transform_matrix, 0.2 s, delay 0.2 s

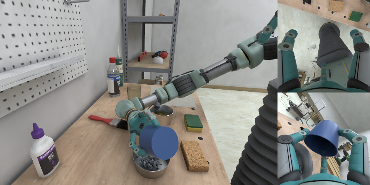R 585 -245 122, 13 98 13, 86 -18 47, 83, tips 0 -50 146, 42 25 146, -43 26 147. L 379 -55 395, 0 0 -100, 0 -100 0, 142, tips 0 82 147, 71 -41 147, -71 -41 147. Camera 808 2 415, -50 -76 -41, -84 55 1
right matrix: -0.486 0.863 0.134 0.585 -0.052 -0.182 0.982 -0.245 0.872 0.471 0.133 0.122; gripper: 0.083; thumb: 0.000 -0.050 0.146; index: 0.042 0.025 0.146; middle: -0.043 0.026 0.147
left matrix: 1.000 0.002 -0.003 0.379 0.002 -1.000 0.000 -0.055 -0.003 0.000 -1.000 0.395; gripper: 0.142; thumb: 0.000 0.082 0.147; index: 0.071 -0.041 0.147; middle: -0.071 -0.041 0.147

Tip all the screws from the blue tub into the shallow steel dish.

right matrix: -0.486 0.864 0.134 0.584 -0.052 -0.182 0.982 -0.245 0.872 0.470 0.133 0.122; gripper: 0.069; thumb: 0.000 -0.034 0.144; index: 0.017 0.012 0.140; middle: -0.017 0.010 0.140
left matrix: 1.000 0.001 -0.002 0.380 0.001 -1.000 0.000 -0.055 -0.002 0.000 -1.000 0.395
